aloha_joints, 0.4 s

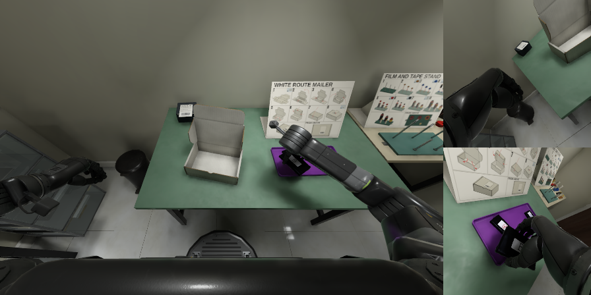R joints 38 46 -49 114 20 -111 100, 432 -306 110, 0 -1 -100, 52 -86 1, 68, tips 14 4 125, 21 87 126, 4 87 125, -12 88 122, -27 85 109. L joints 43 119 -76 137 29 -10 62, 288 398 202, 20 -4 -98, -96 20 -21, 0, tips 15 -44 124, 21 -54 126, 3 -50 126, -12 -51 122, -27 -53 109. Torso joints 358. Base. Head 0 52. Camera 68 1 644, 62 0 -79, 0 -100 0
[0.744, 2.084, -1.328, 2.394, 0.501, -0.180, 1.076, 0.00, 0.015, -0.044, 0.124, 0.021, -0.054, 0.126, 0.003, -0.050, 0.126, -0.012, -0.051, 0.122, -0.027, -0.053, 0.109, 0.659, 0.800, -0.860, 1.983, 0.355, -1.942, 1.739, 0.71, 0.014, 0.004, 0.125, 0.021, 0.087, 0.126, 0.004, 0.087, 0.125, -0.012, 0.088, 0.122, -0.027, 0.085, 0.109, 0.358, 0.000, 0.000, 0.000, -0.001, 0.900]

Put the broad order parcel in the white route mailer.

[0.745, 2.083, -1.329, 2.394, 0.500, -0.180, 1.076, 0.00, 0.014, -0.047, 0.123, 0.021, -0.051, 0.124, 0.004, -0.049, 0.125, -0.012, -0.051, 0.122, -0.027, -0.054, 0.109, 0.685, 0.697, -0.995, 2.182, 0.311, -2.002, 1.667, 0.55, 0.016, 0.039, 0.120, 0.021, 0.065, 0.123, 0.004, 0.077, 0.124, -0.012, 0.082, 0.122, -0.027, 0.085, 0.109, 0.358, 0.000, 0.000, 0.000, 0.001, 0.899]
